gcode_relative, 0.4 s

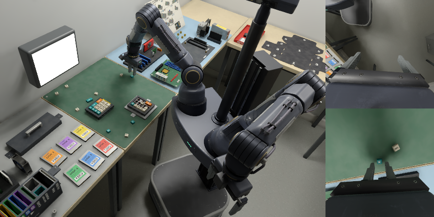R 228 -579 40, 0 0 -100, 42 -91 0, 30. L 327 411 358, 0 0 -100, 0 100 0, 110. Base. Camera 707 623 1054, -37 -60 -71, -90 42 11

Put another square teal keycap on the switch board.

T1 G91 G1 X0.9 Y0.5 Z-6.3
